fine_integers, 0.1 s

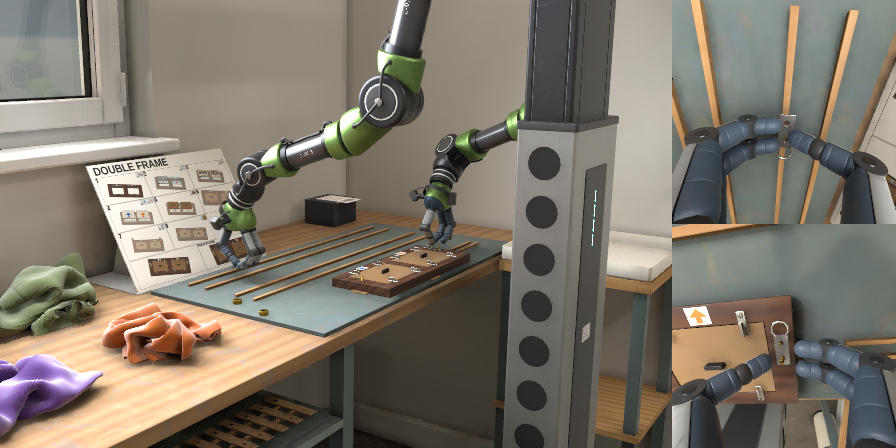R 262 -170 43, 0 7 -100, -1 -100 -7, 21, tips 0 -20 129, 12 18 130, -12 19 130. L 518 265 36, -4 0 -100, 100 -2 -4, 7, tips 0 12 129, 12 -11 131, -12 -11 131. Base. Camera -673 1575 508, 57 -80 -21, -82 -58 0
26154,-17025,4290,-30739,93,46,2106,0,-1957,12930,1151,1847,13031,-1152,1870,13041,51848,26497,3601,-22205,-21834,465,654,0,1243,12901,1152,-1132,13054,-1151,-1109,13090,0,0,0

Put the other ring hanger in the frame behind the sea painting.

26170,-17028,4283,-30739,93,49,2160,0,-2013,12914,1152,1859,13023,-1151,1849,13036,50628,26081,5431,-24399,-19242,697,0,0,739,12603,1152,-756,12837,-1151,-621,12861,-19,18,2
